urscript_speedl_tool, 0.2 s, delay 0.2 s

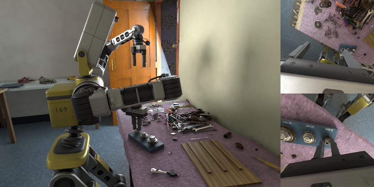R -33 417 861, 0 100 0, -85 0 53, 21. L -12 99 1111, 0 100 0, 50 0 -87, 110. Base. Camera 472, -1 25 97, 100 4 0

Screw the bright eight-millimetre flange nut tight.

speedl(in_tool([0.000, 0.000, -0.002, 0.01, 0.01, -1.98]), a=5) # right
rq_move(207) # right
speedl(in_tool([0.000, 0.000, 0.000, 0.00, 0.00, 0.00]), a=5) # left
rq_move(0) # left
set_base([0.000, 0.000, 0.00])
